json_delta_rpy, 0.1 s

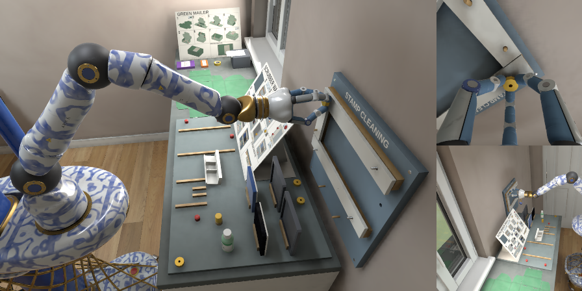R 818 63 394, 100 -1 0, 0 37 93, 19, tips 0 -16 145, 16 10 146, -15 11 146. Base. Camera 514 -516 801, 3 74 -67, 100 -8 -4

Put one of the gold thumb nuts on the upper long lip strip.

{"arm": {"position": {"x": 0.1, "y": -0.8, "z": -0.1}, "rotation": {"roll": 12.1, "pitch": -0.1, "yaw": -0.1}, "grip": 0.03}}
